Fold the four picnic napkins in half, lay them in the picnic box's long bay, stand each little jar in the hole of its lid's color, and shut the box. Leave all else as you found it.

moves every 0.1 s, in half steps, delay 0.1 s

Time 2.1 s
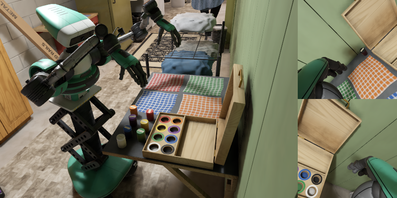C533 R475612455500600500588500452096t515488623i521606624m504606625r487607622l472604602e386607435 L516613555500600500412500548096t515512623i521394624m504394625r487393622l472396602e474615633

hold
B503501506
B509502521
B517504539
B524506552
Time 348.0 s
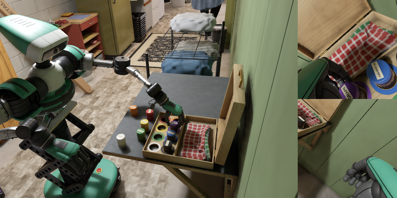C533 R424661388514599497597486481034t515522624i521571625m504572625r487572622l473573609e309626388 L518695478502600501406501533039t515486625i521432626m504433626r488440622l472438610e449643559

Lt500501500i500497500m500497500r500497500l500497500
Lt500502500i500497500m500497500r500496500l500496500
Lt500506500i500489500m500489500r500487500l500488500
Lt500507500i500487500m500487500r500481500l500484500
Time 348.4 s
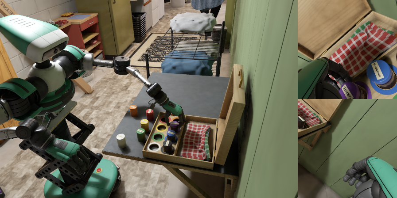C533 R424661388514599497597486481034t515522624i521571625m504572625r487572622l473573609e309626388 L518695478502600501406501533044t515488625i521429626m504429626r488436622l472434610e449643559

Lt500503500l500485500
Lt500498500r500490500l501491499
Ll501494499
hold
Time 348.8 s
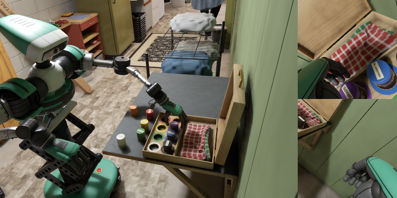C533 R424661388514599497597486481034t515522624i521571625m504572625r487572622l473573609e309626388 L518695478502600501406501533059t515491625i521417626m504417626r488417622l473417609e449643559

L500498500l500498500
L500492500
L500480500
L500466500
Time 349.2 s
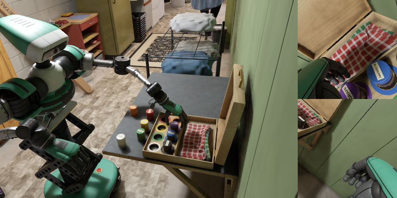C533 R424661388514599497597486481034t515522624i521571625m504572625r487572622l473573609e309626388 L518694478502600501406501533058t515490625i521417626m504417626r487416622l473414609e449643559

L493462506
L483466513500498500500
L466476527
L450486542501498502500e496492564
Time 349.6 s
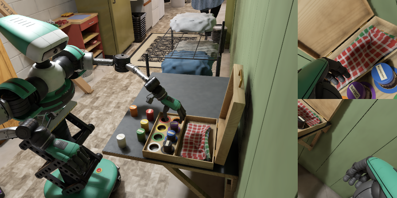C533 R424661388514599497597486481034t515522624i521571625m504572625r487572622l473573609e309626388 L516687479502600501405502532058t515490625i521417626m504417626r487416622l473414609e449640561

L436496554501496502500e491494576
L431500557
L431502557499496502500
L431502557499496502500
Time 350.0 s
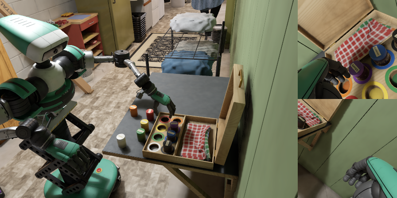C533 R424661388514599497597486481034t515522624i521571625m504572625r487572622l473573609e309626388 L503686490502600501405502530058t515490625i521417626m504417626r487416622l473414609e447639576

L429502558501496502500
L429500558501496502500
L431500557501496502500e468492563
L429502558501496502500e466490562
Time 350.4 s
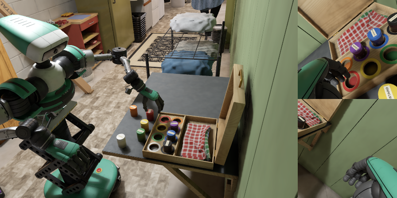C533 R424661388514599497597486481034t515522624i521571625m504572625r487572622l473573609e309626388 L488686503502600500404502527058t515490625i521417626m504417626r487416622l473414609e441640591

L429500556501496502500e463490559
L429502558501494502500
L431500557
L431504556501496502500
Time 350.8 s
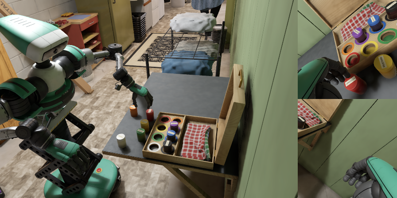C533 R424661388514599497597486481034t515522624i521571625m504572625r487572622l473573609e309626388 L474686515503600500403503523058t515490625i521417626m504417626r487416622l473414609e433638604

L439508549501496502500
L455516538
L471526523
L489532512
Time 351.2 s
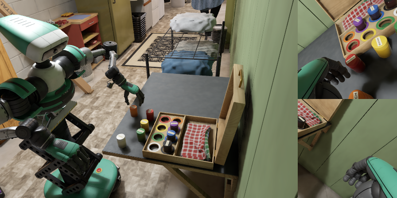C533 R424661388514599497597486481034t515522624i521571625m504572625r487572622l473573609e309626388 L462688524503600500402503522058t515490625i521417626m504417626r487416622l473414609e423637614

L497534503
L500532500
L498526501
L498518501
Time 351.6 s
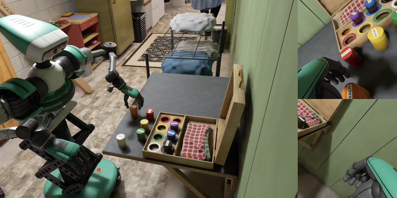C533 R424661388514599497597486481034t515522624i521571625m504572625r487572622l473573609e309626388 L462695524502600500402502522058t515490625i521417626m504417626r487416622l473414609e422639615

L500510500
hold
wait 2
Lt500495500i500505500m500506500r500505500l500505500
hold
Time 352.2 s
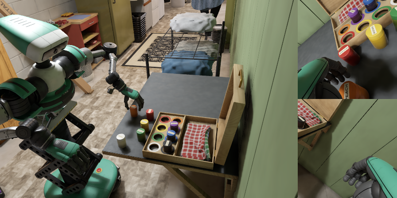C533 R424661388514599497597486481034t515522624i521571625m504572625r487572622l473573609e309626388 L462697524502600500402502522058t515490625i521417626m504417626r487416622l473414609e422640615

Lm500506500r500505500l500505500
Lt500496500i500505500m500506500r500505500l500505500
Lt500496500i500506500m500506500r500505500l500505500
Lt500501500i500506500m500506500r500505500l500505500
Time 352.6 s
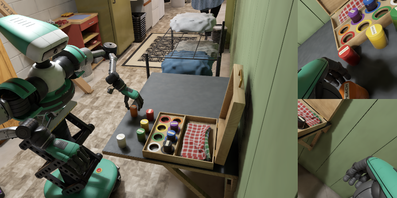C533 R424661388514599497597486481034t515522624i521571625m504572625r487572622l473573609e309626388 L462697524502600500402502522047t515485625i521422626m504424626r488422622l473421609e422640615

Li500506500m500506500r500505500l500505500
Li500506500m500506500r500505500l500505500
Li500506500m500507500r500505500l500505500
Li500507500m500501499r500506500l500505500
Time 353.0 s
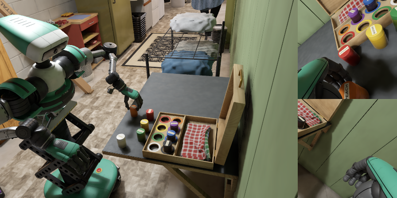C533 R424661388514599497597486481034t515522624i521571625m504572625r487572622l473573609e309626388 L462697524502600500402502522041t515486625i521430626m504431626r488429622l473427609e422640615

Lt500498500i500502500m500502499r500506500l500505500
Lt500491499i499503499m500503499r500508500l500507500
Lt500485498i499505498m500505499
Lt500487498
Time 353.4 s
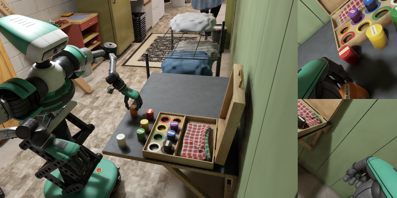C533 R424661388514599497597486481034t515522624i521571625m504572625r487572622l473573609e309626388 L462697524502600500402502522039t515487625i521433626m504433626r488436622l473434609e422640615

Li500506498
Li500507498
hold
hold
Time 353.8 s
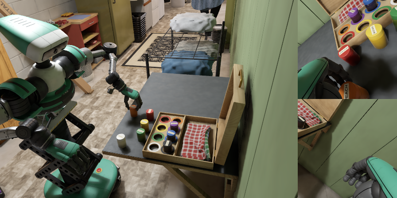C533 R424661388514599497597486481034t515522624i521571625m504572625r487572622l473573609e309626388 L462697524502600500402502522037t515485624i521433625m504433626r488440622l473437609e422640615

L500494500
L500488500
L500478500
L500470500
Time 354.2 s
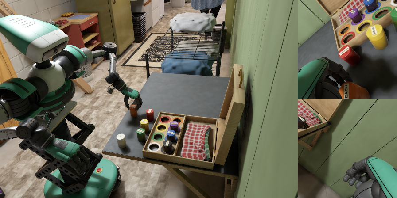C533 R424661388514599497597486481034t515522624i521571625m504572625r487572622l473573609e309626388 L462696524502600500402502522037t515485624i521433625m504433626r488440622l473437609e422639615

L500458500
L502446499t501488499m501506498
L503438497t501486499i499508498e506476498
L509436495t501485498
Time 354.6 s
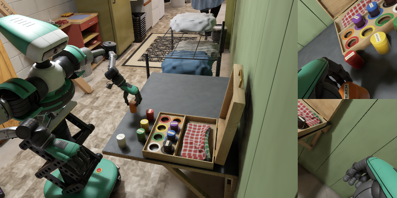C533 R424661388514599497597486481034t515522624i521571625m504572625r487572622l473573609e309626388 L462688524502600500402502522037t515485624i521433625m504433626r488440622l473437609e422637615

L524446489
L541460482i500509498
L558478471500502500500
L573492464500504500500
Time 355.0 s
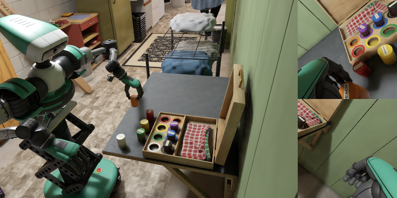C533 R424661388514599497597486481034t515522624i521571625m504572625r487572622l473573609e309626388 L466677522502600500402502522037t515485624i521433625m504433626r488440622l473437609e425634613

L581498462
L583498461499504498500e539502453
L583500461e537500454
L584500461499504498500e535502450
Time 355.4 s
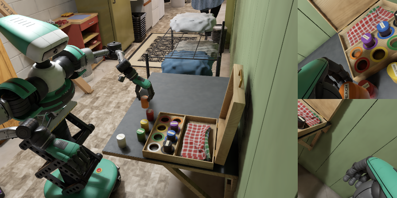C533 R424661388514599497597486481034t515522624i521571625m504572625r487572622l473573609e309626388 L483676515501600500403501524037t515485624i521433626m504433626r488440622l473437609e434635603

L584500461e534504446
L584498461499502498500e531504443
L583498461499504496500e529502442
L583498461e526500440
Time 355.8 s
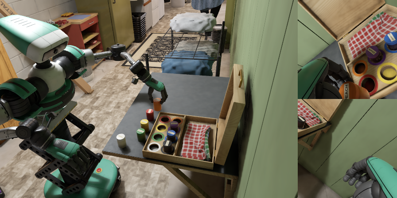C533 R424661388514599497597486481034t515522624i521571625m504572625r487572622l473573609e309627388 L500676506501600500404501526037t515485624i521433626m504433626r488440622l473437609e441635592

L581500464499502496500e523500437
L575504466499502498500e520500438
L559512473499502498500
L539522483499502498500
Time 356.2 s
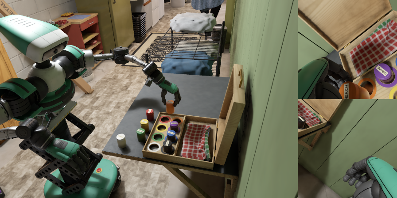C533 R424661388514599497597486481034t515522624i521571625m504572625r487572622l473573609e309626388 L517676498501600500404501529037t515485624i521433626m504433626r488440622l473437609e447635578

L522530491
L510536497
L502538499
L501534502
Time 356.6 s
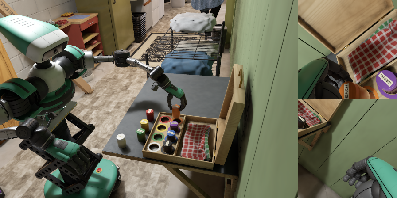C533 R424661388514599497597486481034t515522624i521571625m504572625r487572622l473573609e309626388 L523682496502600500405502530037t515485624i521433626m504433626r488440622l473437609e448638573

L501528502
L500516500
L500508500
hold
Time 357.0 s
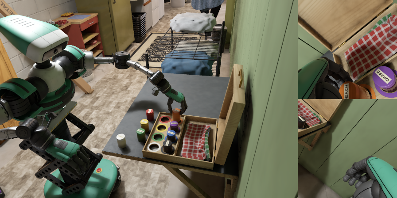C533 R424661388514599497597486481034t515522624i521571625m504572625r487572622l473573609e309626388 L523688496502600499404502530037t515485624i521433626m504433626r488440622l473437609e448640573

hold
hold
L499498498502500501500
L501500498504500501500
L503502497505500503500
